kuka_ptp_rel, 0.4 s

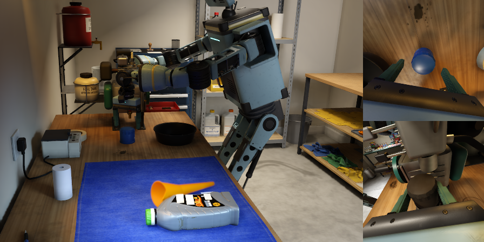R joints 76 32 -58 63 -51 70 -85, 579 -111 943, -5 93 -35, 100 6 0, 64. L joints 87 32 -71 62 70 -87 86, 609 296 860, 0 0 -100, 86 -51 0, 95. Torso joints 460. Base. Camera 684 1890 1353, -19 -94 -29, -98 19 2

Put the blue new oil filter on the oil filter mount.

R: PTP_REL {A1 0.05, A2 -0.06, A3 0.00, A4 -0.13, A5 0.00, A6 0.06, A7 -0.01}
R: GRIP(49.7)
L: PTP_REL {A1 -1.04, A2 -0.66, A3 -0.08, A4 -1.60, A5 -0.54, A6 1.42, A7 -0.84}
